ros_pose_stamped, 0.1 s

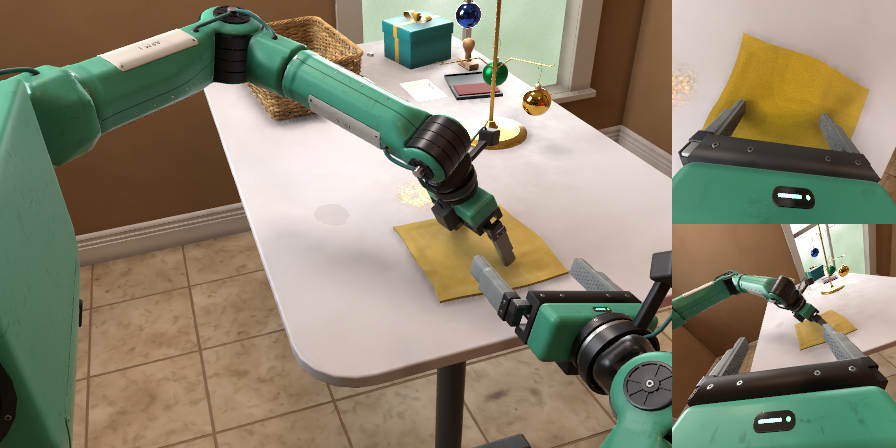R 604 -49 945, 3 100 -7, 97 -4 -26, 110. L 705 247 768, 42 10 -90, 24 -97 0, 110. Camera 282 -520 1373, 20 81 -55, 96 -28 -7
right_pose: {position: {x: 0.6037, y: -0.0493, z: 0.9452}, orientation: {x: -0.586, y: -0.438, z: -0.422, w: 0.535}}
right_gripper: {position: 0.1100}
left_pose: {position: {x: 0.7053, y: 0.2473, z: 0.7677}, orientation: {x: -0.968, y: -0.117, z: -0.221, w: 0.027}}
left_gripper: {position: 0.1100}

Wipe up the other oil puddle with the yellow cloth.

right_pose: {position: {x: 0.6042, y: -0.0492, z: 0.9448}, orientation: {x: -0.586, y: -0.438, z: -0.423, w: 0.535}}
left_pose: {position: {x: 0.6831, y: 0.2440, z: 0.7636}, orientation: {x: -0.969, y: -0.117, z: -0.217, w: 0.025}}
